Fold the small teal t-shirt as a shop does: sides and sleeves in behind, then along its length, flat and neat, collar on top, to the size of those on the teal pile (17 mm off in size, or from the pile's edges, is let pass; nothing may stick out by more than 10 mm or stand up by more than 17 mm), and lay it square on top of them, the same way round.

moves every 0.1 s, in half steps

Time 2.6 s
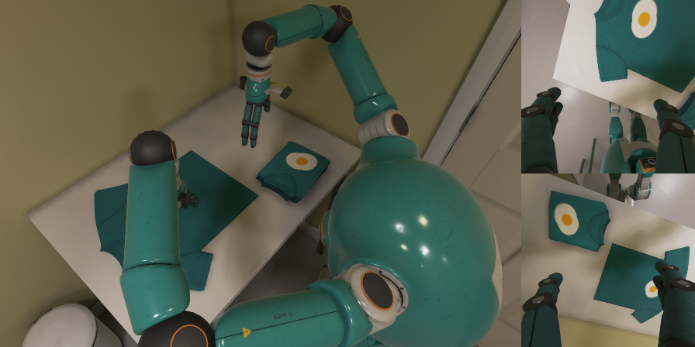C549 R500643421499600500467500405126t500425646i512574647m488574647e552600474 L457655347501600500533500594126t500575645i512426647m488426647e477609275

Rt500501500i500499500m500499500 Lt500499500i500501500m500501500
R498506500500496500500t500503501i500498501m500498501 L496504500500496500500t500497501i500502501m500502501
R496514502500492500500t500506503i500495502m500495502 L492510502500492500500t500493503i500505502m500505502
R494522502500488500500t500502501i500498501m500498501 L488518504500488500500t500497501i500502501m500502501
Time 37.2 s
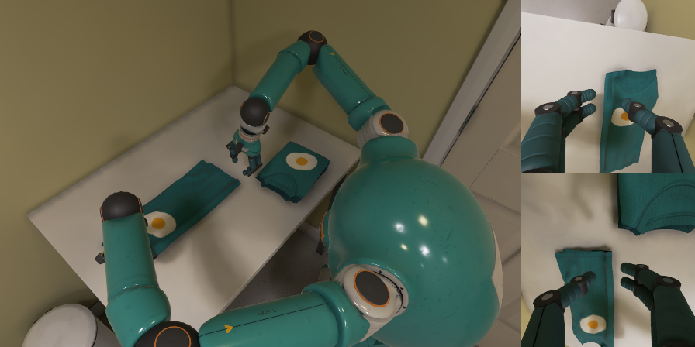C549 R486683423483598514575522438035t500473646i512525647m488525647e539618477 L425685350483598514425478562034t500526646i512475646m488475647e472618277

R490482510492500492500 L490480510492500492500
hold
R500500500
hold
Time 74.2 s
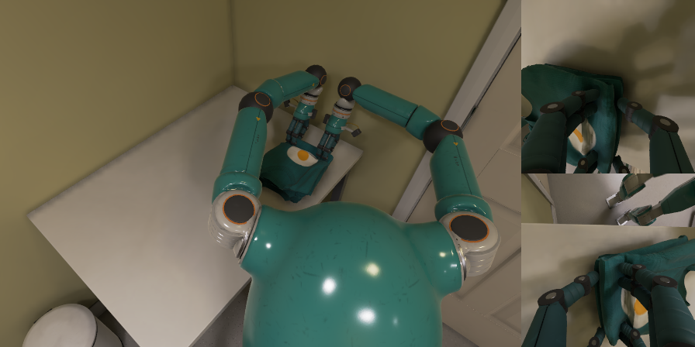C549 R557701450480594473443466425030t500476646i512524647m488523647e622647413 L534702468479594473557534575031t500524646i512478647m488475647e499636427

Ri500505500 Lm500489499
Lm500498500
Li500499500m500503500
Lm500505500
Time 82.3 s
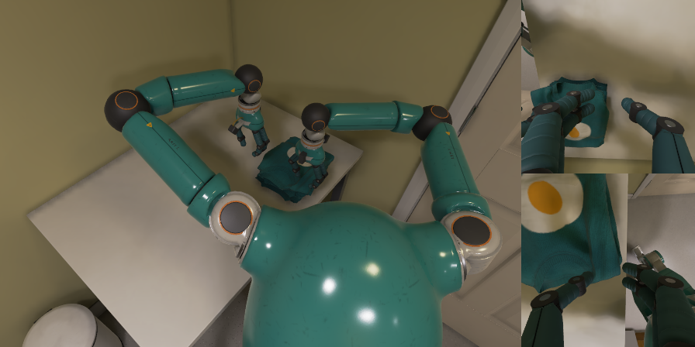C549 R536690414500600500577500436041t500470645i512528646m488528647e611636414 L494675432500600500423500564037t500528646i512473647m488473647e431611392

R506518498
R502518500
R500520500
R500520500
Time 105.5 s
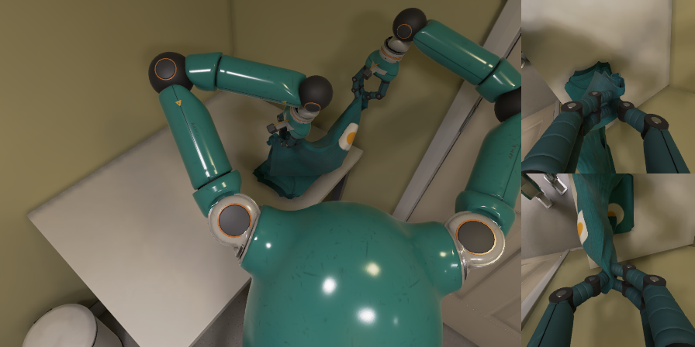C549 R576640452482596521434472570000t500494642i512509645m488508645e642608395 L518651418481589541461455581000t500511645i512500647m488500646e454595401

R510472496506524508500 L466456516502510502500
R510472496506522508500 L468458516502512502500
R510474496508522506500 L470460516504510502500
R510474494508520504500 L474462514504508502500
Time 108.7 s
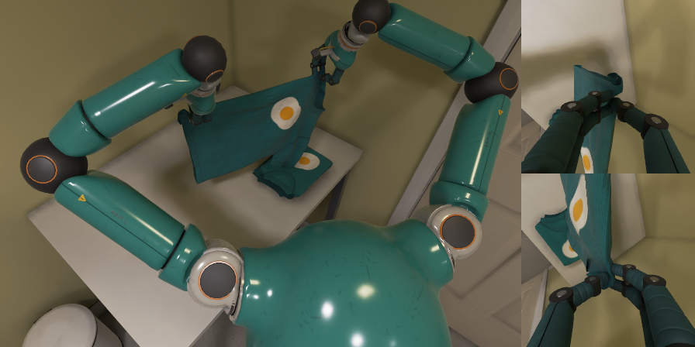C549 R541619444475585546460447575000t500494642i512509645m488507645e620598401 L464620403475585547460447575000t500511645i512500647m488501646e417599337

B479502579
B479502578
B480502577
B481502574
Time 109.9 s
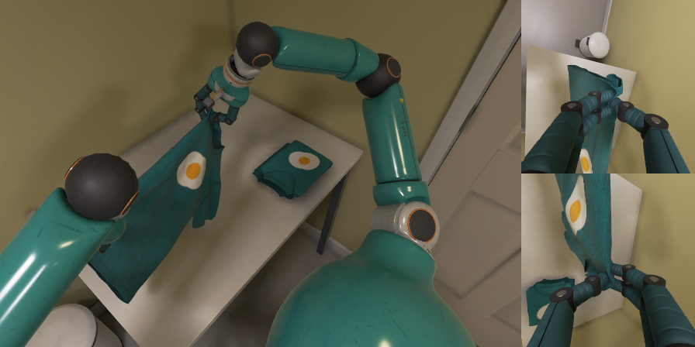C549 R471618399454585525425447540000t500494642i512508645m488507645e564598408 L430620322453585525425447540000t500510645i512500647m488501646e426599246

hold
Rt500518490
hold
hold
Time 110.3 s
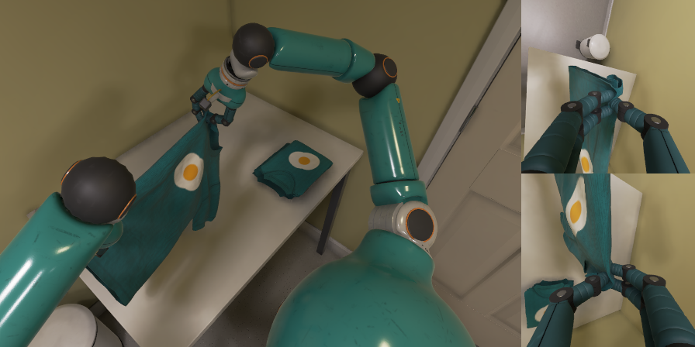C549 R470619398453585525425447540000t500494642i512508645m488507645e563598408 L430620322453585525425447540000t500510645i512500647m488501646e426599245

hold
Ri500484492m500485493
hold
hold
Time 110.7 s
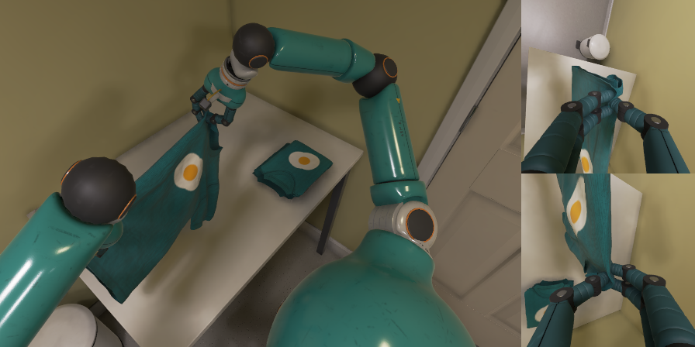C549 R470619398453585525425447540000t500495642i512508645m488507645e563598408 L430620322453585525425447539000t500510645i512500647m488501646e426599245

hold
hold
hold
hold
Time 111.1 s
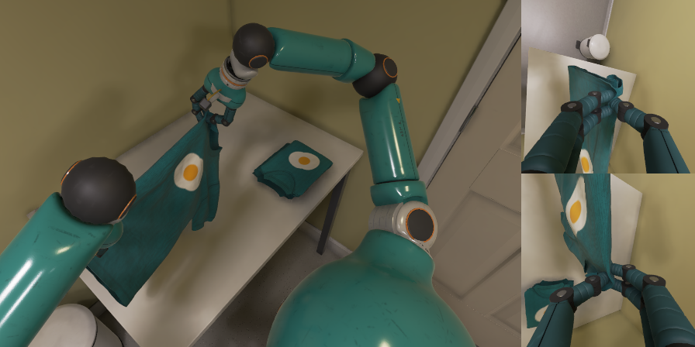C549 R470619398453585525425447540000t500495642i512508645m488507645e563598408 L430620321453585525425447539000t500510645i512500647m488501646e426599245

hold
hold
hold
hold
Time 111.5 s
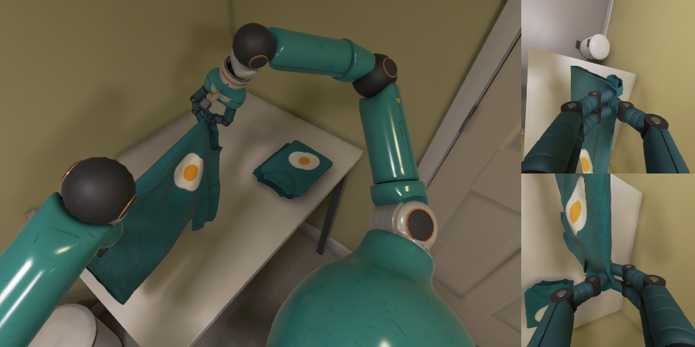C549 R470619398453585525425447540000t500495642i512508645m488507645e563598408 L430620321453585525425447539000t500510645i512500647m488501646e426599245

hold
hold
hold
hold
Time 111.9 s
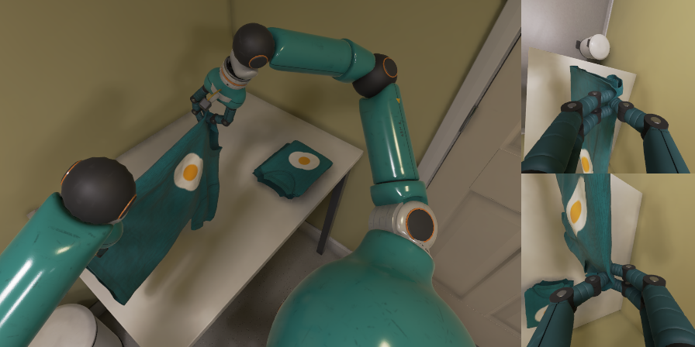C549 R470619398453585525425447540000t500495642i512508645m488507645e563598408 L430620321453585525425447539000t500510645i512500647m488501646e426599245

hold
hold
hold
hold
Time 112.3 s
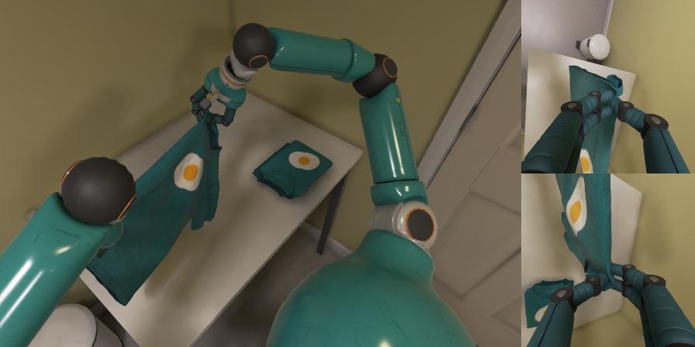C549 R470619398453585525425447540000t500495642i512508645m488507645e563598408 L430620321453585525425447539000t500510645i512500647m488501646e426599245

hold
hold
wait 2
R496500508500502502500 L490500512500502502500
R492500516502502502500 L480500522502502502500
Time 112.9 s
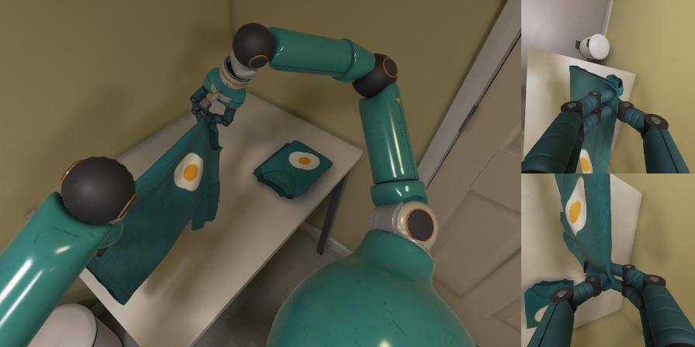C549 R470619399453585525425447540000t500495642i512508645m488507645e563599408 L429620322453584525426446540000t500510645i512500647m488501646e426599245

R490500522502504502500 L474500528502502502500
R488500522502504504500 L474500530502504504500
R488502524504504504500 L472500532504504506500
R488502526504504504500 L472500534504504504500
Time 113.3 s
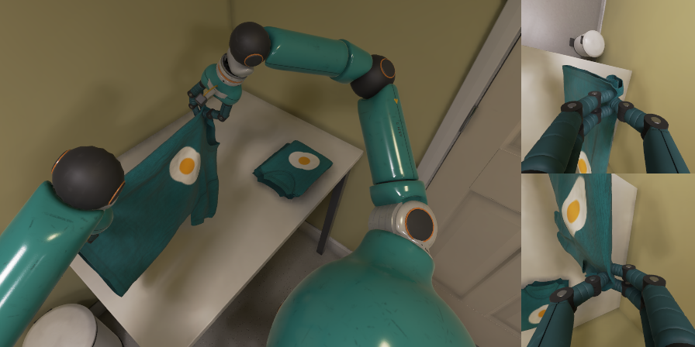C549 R468619403452583527427445541000t500495642i512508645m488507645e562599409 L424620328452583527428444541000t500510645i512500647m488501646e425600249

R486500526502504506500 L470500534502504504500
R484500526504506506500 L468500534504506506500
R484502528504506504500 L466502536504506506500
R482502528504504504500 L466502536504506504500e498500514
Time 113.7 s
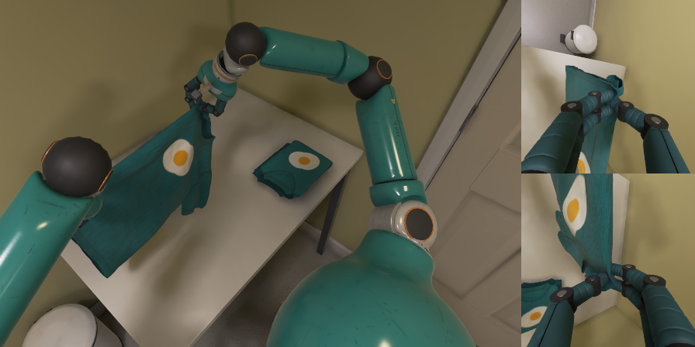C549 R464619410450581532431441542000t500495642i512508645m488507645e561601409 L416620337450580532432440542000t500510645i512500647m488501646e424601252

R482502530504504506500 L464500538504504504500
R482502530504506506500 L464500538504506506500
R480502530504506506500 L464502538504506506500
R476500532504506506500 L462500538504506506500
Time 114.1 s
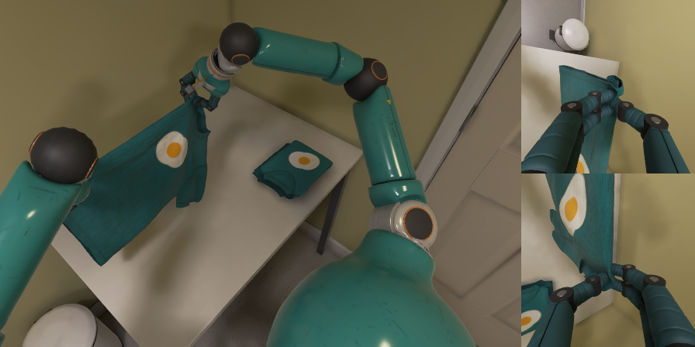C549 R461619416448578536435437543000t500495642i512508645m488507645e559602410 L410621345449578535435438544000t500510645i512500647m488501646e423602256

R476500532504506506500e488500496 L462502538504506506500
R474502532504506506500e488500496 L460502538504506508500
R474502532504508506500 L460502538504506508500
R472504534504508506500 L460500540506506506500
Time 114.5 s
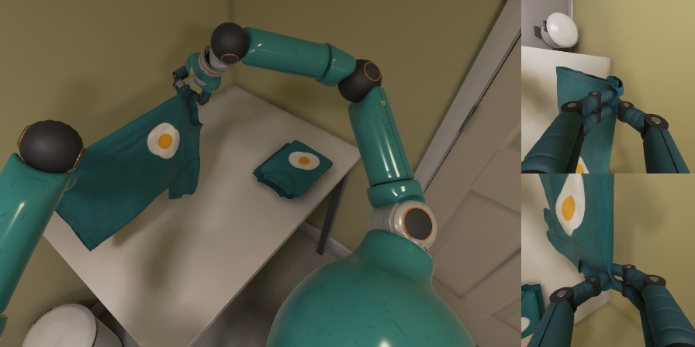C549 R454619424447574541441433545000t500495642i512508645m488507645e556602409 L400621354447574540441433545000t500510645i512500647m488501646e422603261

R470504534504506508500 L458502538506506506500
R470504534504506508500 L458502538504506506500e498504518
R466502534506504506500 L456502538504504506500e500502524
R460502538 L452502541504502506500
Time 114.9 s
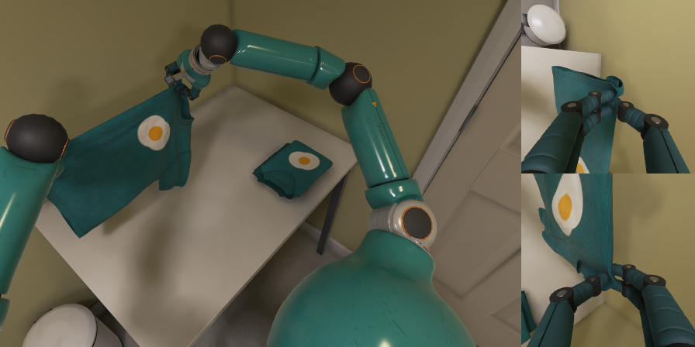C549 R448620430445571545446429545000t500495642i512508645m488507645e550604409 L392621362446571545445430545000t500510645i512500647m488501646e421605266

R454506542504500504500 L448506543504500504500
R450504545504500506500 L446504545504500504500
R448504545 L446504545504500504500
R446506545504500504500 L446504545504500506500
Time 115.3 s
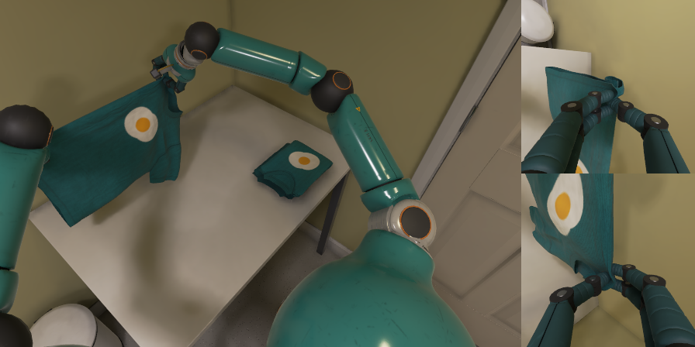C549 R436621441443568547448427543000t500495642i512508645m488507645e540608406 L379622373444568547448427543000t500510645i512500647m488501646e421607275

R446506545504500506500e442512473 L448508543504500506500
R446506543504500506500 L450508541504500504500
R452506537506500506500 L456508534504498504500
R460510532 L464508528504498506500
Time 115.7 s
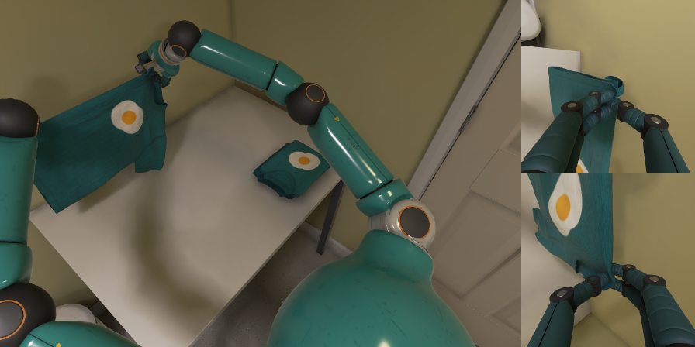C549 R425623450441565548450424541000t500495642i512508645m488507645e526611399 L368624382441565548450424541000t500510645i512500647m488501646e423610286

R472510524504500504500 L472512520504500506500
R482512514504500506500 L482514512504500504500
R494518506502502502500 L496518502
R506526498 L508524496500500500500
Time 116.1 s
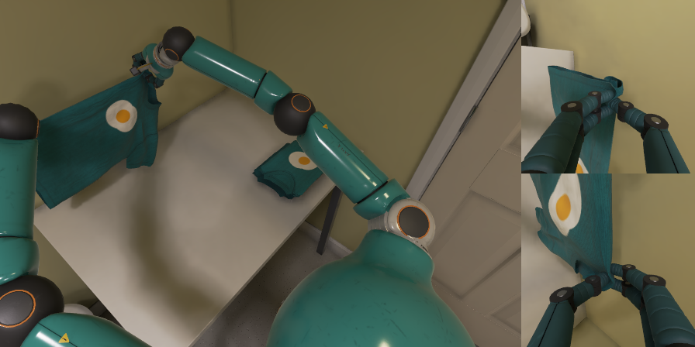C549 R420626453440562550452422540000t500495642i512508645m488507645e521615396 L364628385440562550452422540000t500510645i512500647m488501646e423613288

R516536488498500498500 L516536486498500498500e488502472
R526544482498500496500 L522544480498500496500
R528546480496500496500 L526544480498500496500
R528544480496500496500 L526544478496500496500
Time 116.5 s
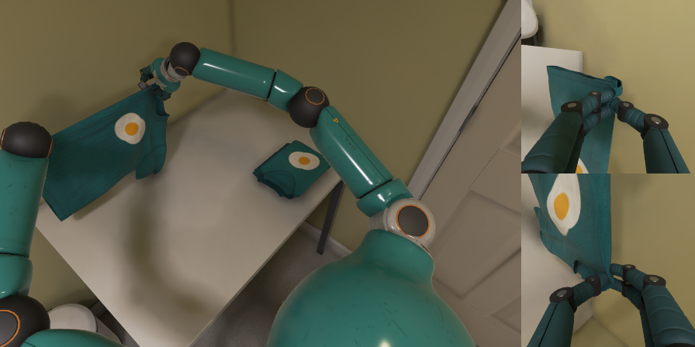C549 R425635450441564549450423541000t500495642i512508645m488507645e530616405 L369636381441564549450423541000t500510645i512500647m488501646e420614281

R528544478496500496500 L526544478496500496500
R530544476496500496500e538502524 L528544476496500496500
R532542474496500496500e538498520 L532544474496500496500
R536542472496500496500 L534544472496500496500
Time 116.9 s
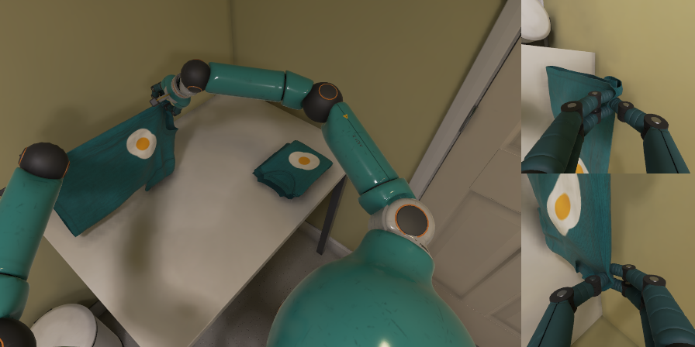C549 R431645444443567547448426543000t500495642i512508645m488507645e539617410 L375646376443567547448426543000t500510645i512500647m488501646e417616274

R536544472496500496500 L534544470496500494500
R536544472496500494500 L534542470
R536544470496500494500 L536544472498500496500
R536544470496500496500 L536544472496500496500e496504476
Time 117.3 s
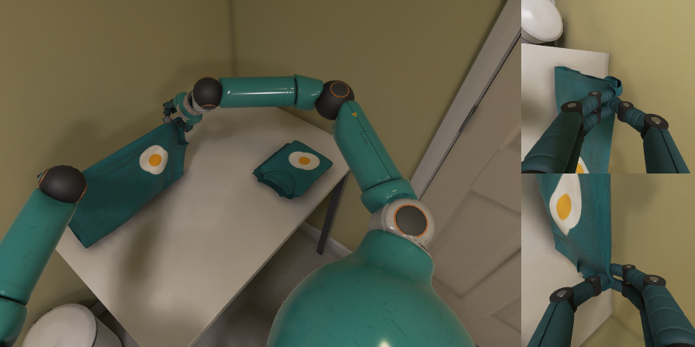C549 R439655438445570546446429545000t500495642i512508645m488507645e547619414 L383656370445570546446428544000t500510645i512500647m488501646e415618268

R538544470496500496500 L536544470496500494500e498500476
R536542472496500496500 L536542472496500494500
R534542472496500496500 L534542472496500496500
R534540472496500496500 L532542474496500496500
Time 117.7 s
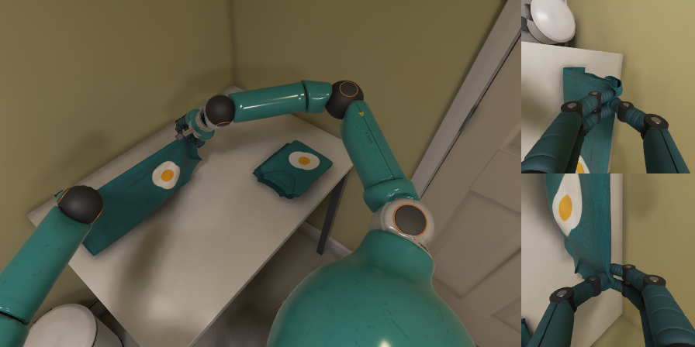C549 R447664431447573544444431546000t500495642i512508645m488507645e553620417 L391665363447573544444431546000t500510645i512500647m488501646e415619263

R534540474496500494500e520502506 L530540474
R530540476e518504506 L530538474498500496500
R528536476498500496500e516506506 L528538476496500496500
R530538476e516508506 L528536478
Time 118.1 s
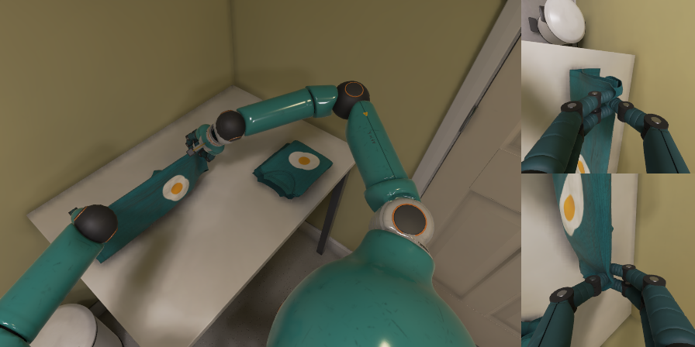C549 R454673425449575542442434548000t500495642i512508645m488507645e557622418 L398674357449575542442434548000t500510645i512500647m488501646e414621259

R530536478498500498500e516510506 L528538478498500496500
R528536478496500496500e514510506 L528536478498500496500
R526532480e510508504 L526532478498500498500
R526532480498500498500e512506504 L524532478498500498500
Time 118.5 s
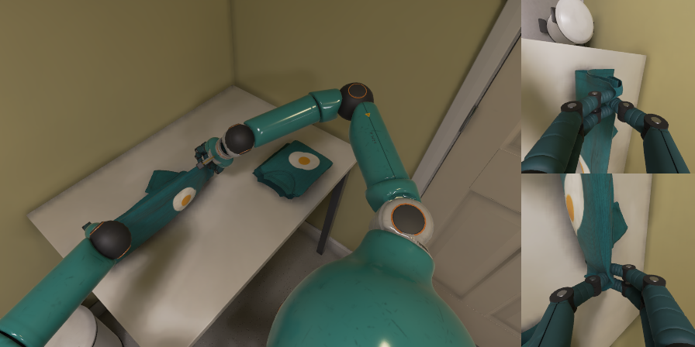C549 R460681421451577541441436549000t500495642i512508645m488507645e560624419 L404682352451577541441436549000t500510645i512500647m488501646e414623257

R524532480498500498500 L524534480496500496500
R524532480498500496500 L524532482
R524532480 L524532482498500498500
R522528482498500498500 L522530482498500498500
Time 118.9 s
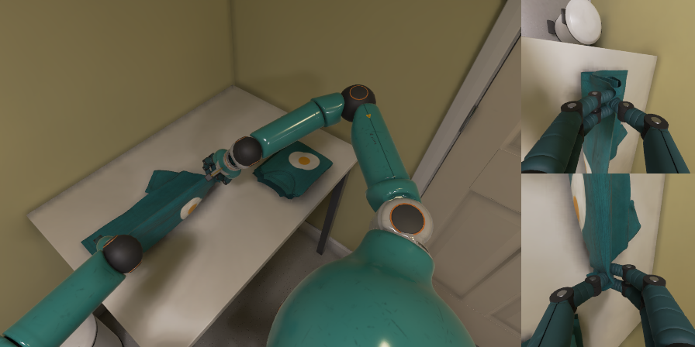C549 R466688416452578540440438549000t500495642i512508645m488507645e562626420 L409689348452578540440438550000t500510645i512500647m488501646e413626256

R522526482496500498500 L520526482498500498500
R522526484 L520526482
R520526484498500498500 L518524484498500498500
R518524486 L518524486
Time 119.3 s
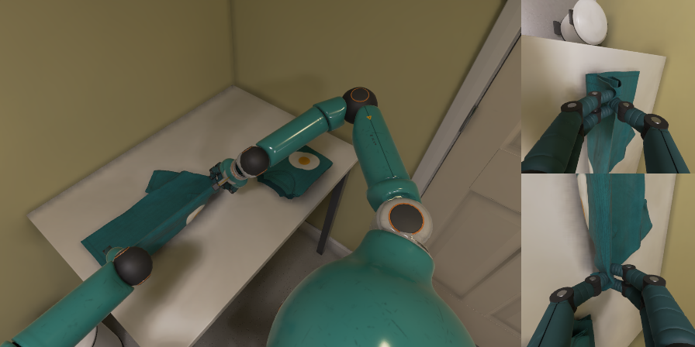C549 R470693413453579539439439551000t500495642i512508645m488507645e564628421 L413694344453579539439439551000t500510645i512500647m488501646e412628255

R518524486498500498500 L518524486498500498500e498502498
R518522486 L516522486e500502502
R516520486500500498500 L516520488498500498500
R514518488 L514518488
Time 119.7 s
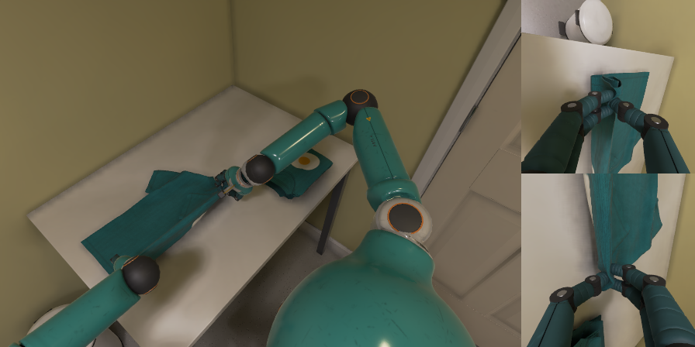C549 R474698410454580538438440551000t500495642i512508645m488507645e564630422 L417699341454580538438440551000t500510645i512500647m488501646e412629255

R508510494498500498500 L508512492
hold
R500500500 L500500500
hold
R500500500
hold
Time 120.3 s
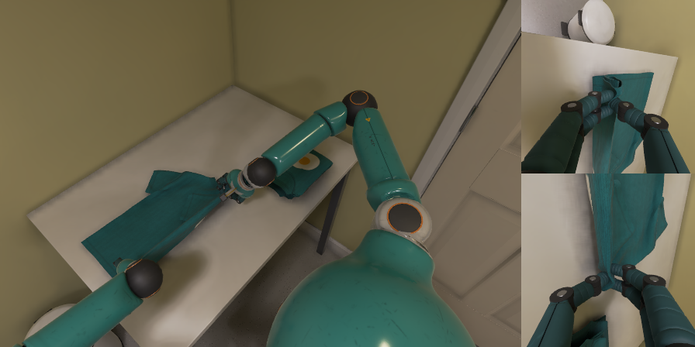C549 R475700408455581537438441552000t500495642i512508645m488507645e565631422 L419701340454581537438441552000t500510645i512500647m488501646e412630255

B497500500
B486499500
B471497500
B461496500
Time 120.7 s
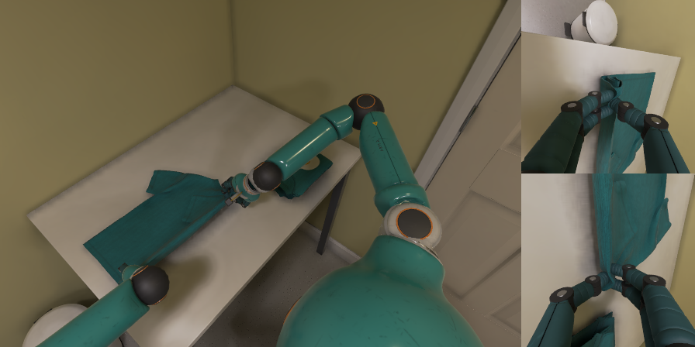C549 R479701405455581537437442552000t500495642i512508645m488507645e569631418 L422702337455581537438441552000t500510645i512500647m488501646e417630251

B461497500
B471498500
hold
hold
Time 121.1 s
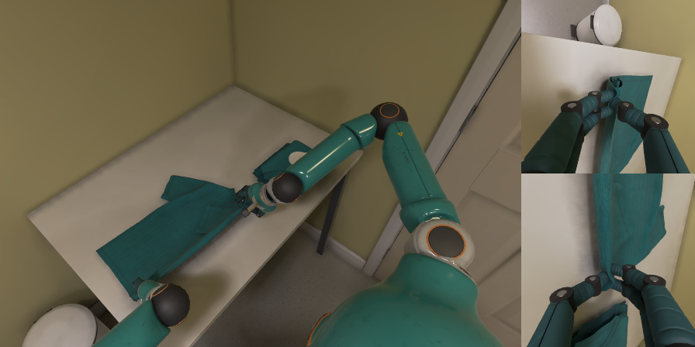C549 R490699396454581538438441552000t500495642i512508645m488507645e579631410 L433701328454581538438441552000t500510645i512500647m488501646e426630243

hold
hold
hold
hold
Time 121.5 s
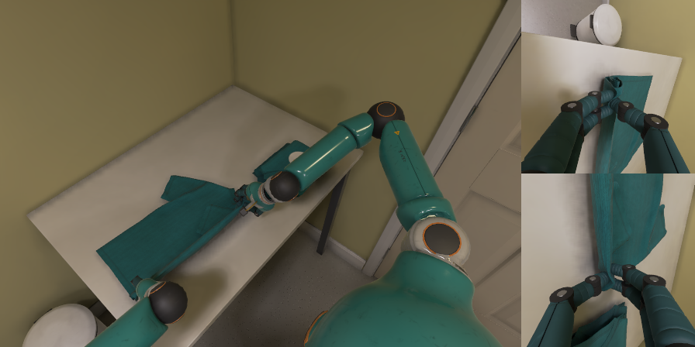C549 R489700397455581537438441552000t500495642i512508645m488507645e578631410 L432701328454581538438441552000t500510645i512500647m488501646e426630244

hold
hold
hold
hold
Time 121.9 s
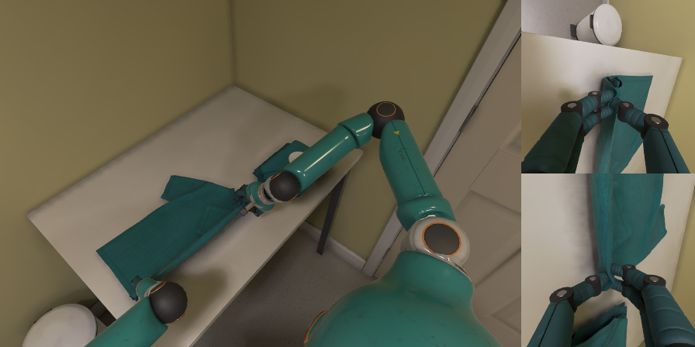C549 R489700397455581537438441552000t500495642i512508645m488507645e578631410 L432701328454581537438441552000t500510645i512500647m488501646e426630244

R502506498 L502506498
R504514496502500502500 L504514496502500502500
R508518494 L508518494
R510520494502500502500 L508520494502500502500
